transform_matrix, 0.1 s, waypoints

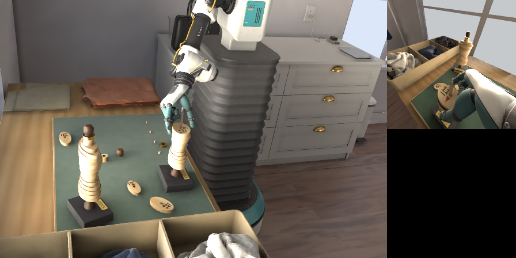R 590 -455 221, 47 19 -86, 36 -93 -1, 50, tips 14 1 124, 14 90 126, 6 44 65, -10 42 57, -22 41 52. Base. Camera 1647 -817 822, -82 31 -47, 30 95 11
matrix: 0.807 0.359 0.468 0.590 0.307 -0.933 0.187 -0.455 0.504 -0.008 -0.863 0.221; gripper: 0.050; thumb: 0.014 0.001 0.124; index: 0.014 0.090 0.126; middle: 0.006 0.044 0.065; ring: -0.010 0.042 0.057; little: -0.022 0.041 0.052
base: 0.000 0.000 0.000

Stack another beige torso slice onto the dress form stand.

matrix: 0.802 0.373 0.466 0.579 0.319 -0.928 0.194 -0.457 0.505 -0.007 -0.863 0.233; gripper: 0.058; thumb: 0.015 -0.002 0.124; index: 0.015 0.095 0.126; middle: 0.006 0.044 0.069; ring: -0.010 0.042 0.061; little: -0.022 0.041 0.055
base: 0.000 0.000 -0.001
